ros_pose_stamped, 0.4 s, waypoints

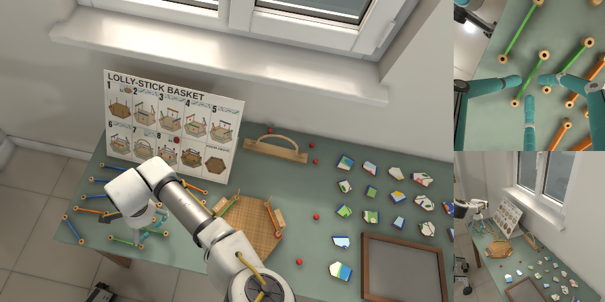R 447 -73 42, 0 0 -100, 99 17 0, 26, tips 0 -19 199, 17 10 200, -17 10 199. Base. Camera 287 -320 972, 46 12 -88, 36 -93 6
pose: {position: {x: 0.4471, y: -0.0732, z: 0.0422}, orientation: {x: 0.643, y: 0.766, z: 0.001, w: 0.001}}
gripper: {position: 0.0264}
thumb: {thumb_x: 0.0000, thumb_y: -0.0193, thumb_z: 0.1994}
index: {index_x: 0.0172, index_y: 0.0098, index_z: 0.1999}
middle: {middle_x: -0.0170, middle_y: 0.0100, middle_z: 0.1994}
base: {forward: 0.0000, left: 0.0000, turn_left: 0.000}

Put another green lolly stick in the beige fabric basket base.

pose: {position: {x: 0.4481, y: -0.0743, z: 0.0173}, orientation: {x: 0.643, y: 0.766, z: 0.001, w: 0.001}}
gripper: {position: 0.0084}
thumb: {thumb_x: 0.0000, thumb_y: -0.0099, thumb_z: 0.1994}
index: {index_x: 0.0081, index_y: 0.0044, index_z: 0.1993}
middle: {middle_x: -0.0097, middle_y: 0.0056, middle_z: 0.1994}
base: {forward: 0.0000, left: 0.0002, turn_left: 0.000}
